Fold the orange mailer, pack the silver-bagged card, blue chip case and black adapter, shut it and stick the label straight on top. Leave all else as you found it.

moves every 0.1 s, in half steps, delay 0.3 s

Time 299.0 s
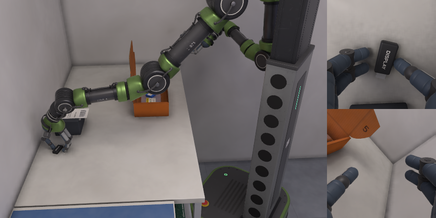C533 R524671675402513483480421558065t500458646i512541647m488541647e622673626 L388719522502600500401502514032t500525644i512476646m488477645e488648535

Lt500495499i500504499m500504499
Li500503500m500504500
Li500503500
Lt500496500m500504500
Li500504499m500505499
Lt500495499
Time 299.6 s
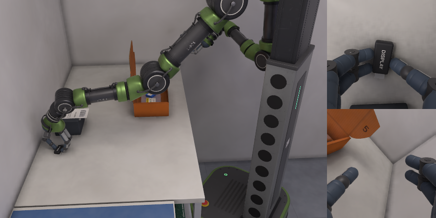C533 R524671675402513483480421558065t500458646i512541647m488541647e622673626 L388719522502600500401502514021t500520643i512482645m488481645e488648535

Li500504499m500506499
Lt500495499
hold
L503492500i500505499
L503482500
L501460502
L501436502t500493498m500506498
L522428503
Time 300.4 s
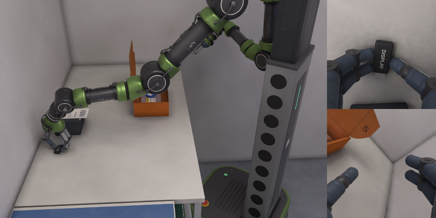C533 R524671675402513483480421558065t500458646i512541647m488541647e622673626 L388719522502600500401503514020t500520644i512483646m488482646e488648535

L561440505502500499500
L602456507
L632464509502498499500
L652464514500496500500
L665462517499494498500
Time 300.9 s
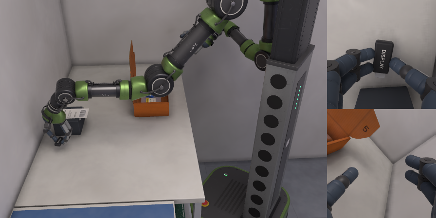C533 R524671675402513483480421558065t500458646i512541647m488541647e622673626 L392709522502600500401502514020t500519644i512483646m488482646e492652535

L673460521499492498500
L676458526
L675458532500494497500
L673458538
L670458548502500499500
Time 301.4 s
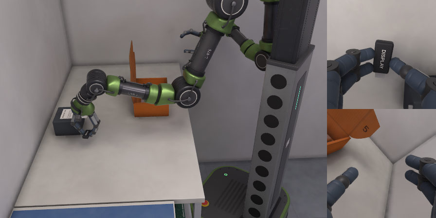C533 R524671675402513483480421558065t500458646i512541647m488541647e622673626 L422702525502600500401502511020t500519644i512483646m488482646e517667539

L667458558502504499500
L659458574502514499500
L648462592500526497500
L633466613500544497500
L615472631501562494500
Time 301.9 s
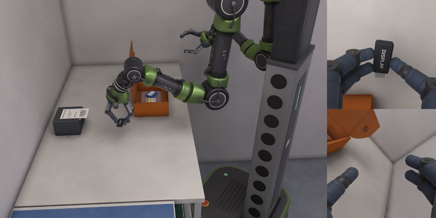C533 R524671675402513483480421558065t500458646i512541647m488541647e622673626 L455693533502600500401502510020t500519644i512483646m488482646e546674545

L594478647501576494500
L574486660501588494500
L558492666502592499500
L548496671503594500500
L543498675503590500500
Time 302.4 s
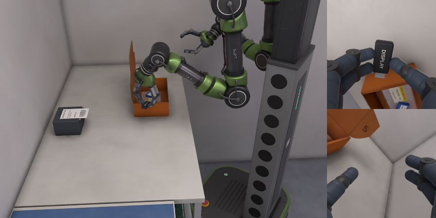C533 R524671675402512483480421558065t500458646i512541647m488541647e622673626 L479687557503600498410504544020t500519644i512483646m488482646e568672546

L538500679504586499500
L536500680504580499500
L535500681504574499500
L535500681504568499500
L536500683503564500500
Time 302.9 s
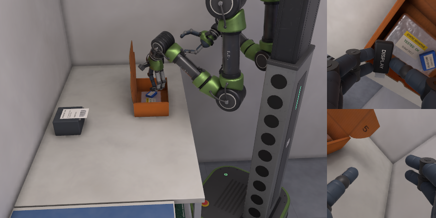C533 R524671675402513483480421558065t500458646i512541647m488541647e622673626 L488687590502600496451504587020t500519644i512483646m488482646e563673541

L533500652503552500500
L524498599
L514498549
L506498518502506499500
L502500506
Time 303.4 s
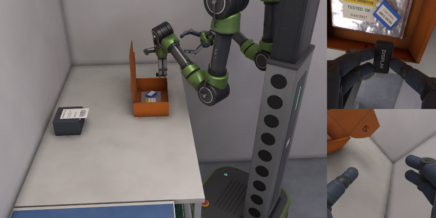C533 R524671675402513483480421558065t500458646i512541647m488541647e622673626 L494687624500600496492504600020t500519644i512483646m488482646e547673552

L501500502502502499500
hold
hold
hold
B500498503
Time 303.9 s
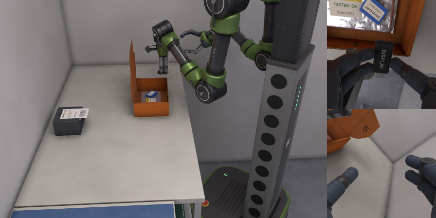C533 R524671675402513483480421558065t500458646i512541647m488541647e622673626 L495687628501600497497503600020t500519644i512483646m488482646e544673555

B499493512
B497486525
B496478538
B495471550
B494465559
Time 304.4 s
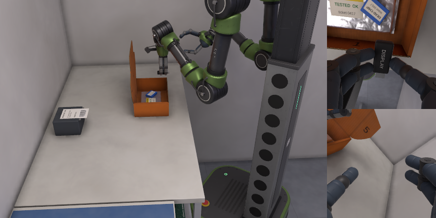C533 R522671674403513481478421558065t500458646i512541647m488541647e622673627 L495687626501600498494502600020t500519644i512483646m488482646e546673555

B494461567
B494458573
B494456576
B494456576
B494457575
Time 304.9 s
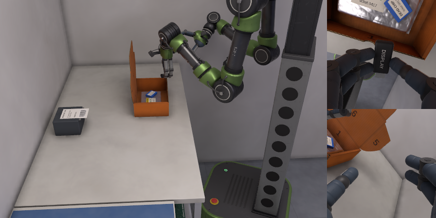C533 R517671670409512461467421552065t500458646i512541647m488541647e623673643 L500687617501600498474502596020t500519644i512483646m488482646e562673557

B494460571
B494463564
B495468555
B496475544
B497482532
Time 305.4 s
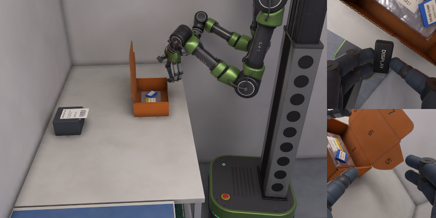C533 R510671662423512438454421541065t500458646i512541647m488541647e620673665 L508687607502600498448503586020t500519644i512483646m488482646e585673566

B498489519
hold
hold
L464512495 B500500500
L425524496
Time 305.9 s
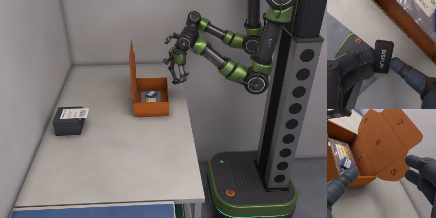C533 R507671659431512428449421535065t500458646i512541647m488541647e615673677 L512687603502600498438503578020t500519644i512483646m488482646e595673574

L392534495
L380540497
L378540493
L384538491500502503500
L417526492
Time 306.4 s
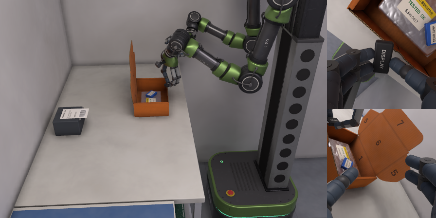C533 R507671658431513428449421535065t500458646i512541647m488541647e615673677 L501691603502600498438503578020t500519644i512483646m488482646e589672575

L454514495
hold
hold
hold
hold
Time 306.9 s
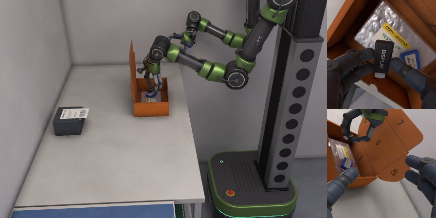C533 R507671658431513428449421535065t500458646i512541647m488541647e615673677 L483697601502600498439503579020t500519644i512483646m488482646e574668576

hold
hold
L502500499
L503500498
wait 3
L501524502
L501548502
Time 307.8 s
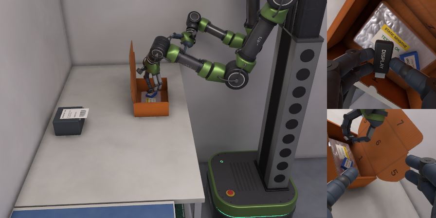C533 R507671658431513428449421535065t500458646i512541647m488541647e615673677 L483697601501600498439502579020t500519644i512483646m488482646e574668576

L501566502
L501568502
L503560500
L503550500
L503538500i500504500m500507498
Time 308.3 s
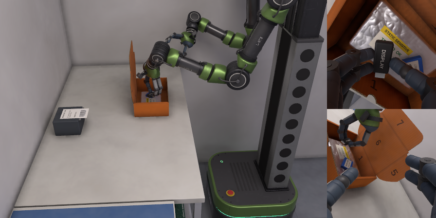C533 R507671658431513428449421535065t500458646i512541647m488541647e615673677 L482704601502600498439502579020t500519644i512483646m488482646e575668576

L502526499t500495498i500503499m500505498
L502516499t500498500i500501500m500502500
Lt500501500i500499499m500499500
Lt500502500i500498500m500498500
Lt500503500i500497500m500497500
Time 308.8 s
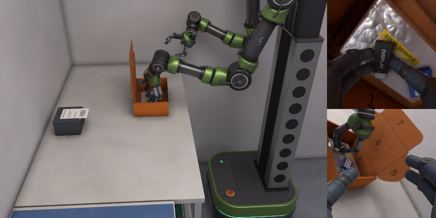C533 R507671658431513428449421535065t500458646i512541647m488541647e615673677 L483713602502600498439502579020t500519644i512482646m488482646e577669576

Lt500505500i500496500m500496500
Lt500507501i500494500m500494500
Lt500508501i500495500
Lt500508501i500496500
Lt500507501
Lm500499500
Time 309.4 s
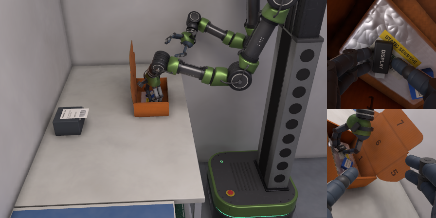C533 R507671658431513428449421535065t500458646i512541647m488541647e615673677 L483714601501600498439502579029t500524644i512478646m488477646e577669576

Lt500504501
hold
Lt500502501
hold
Lt500501501
hold
R493498498 L503496500t500500501
R457490489501498502500 L503472500
R414480482500496503500 L503444500
R381472474 L500422500t500497499
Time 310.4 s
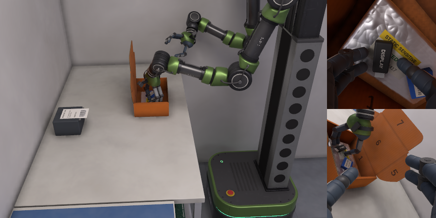C533 R507671658431513428449421535065t500458646i512541647m488541647e615673677 L482713601501600499439502579040t500530646i512474646m488474646e577669576

R365468469 L499414498498504504500t500502499i500495500m500495500
R361468466500500500500 L500418487492530519500t500511499i500487500m500487500
R359466465500502497500 L499422476486560538500t500513499i500486500m500486500
R361464464499504496500 L499426466479584553500t500509500
R368464466501506494500 L497426460475594561500
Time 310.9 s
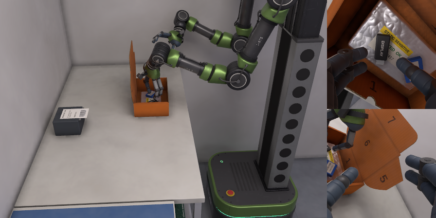C533 R488667654433512427449421534065t500458646i512541647m488541647e600674682 L482702601500600498440502580042t500531646i512472646m488471646e576669576

R405474476 L495426459473598565500
R446484485500504497500 L491428457472596566500
R481494494 L489428458471594569500
R496496498500502500500 L489428456470592570500
L488428454469590573500
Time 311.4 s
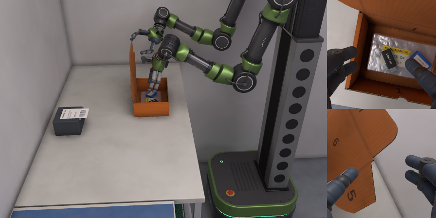C533 R463661648432514428448422535065t500458646i512541647m488541647e574670685 L480687594461592494492503600066t500542646i512460646m488459646e582670574

L485430454470588574500
L480434453472586576500
L473440450472584576500
L465448449476580575500
L456456448480580574500
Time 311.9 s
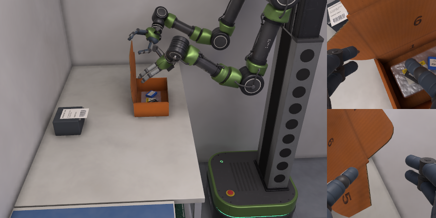C533 R462661648431514429448423536065t500458646i512541647m488541647e572669685 L477673586424564515543532584066t500542646i512459646m488459646e587672570

L448466447488578574500
L445472446492572570500
L460482460498552551500
L479488475
L494494492500512513500
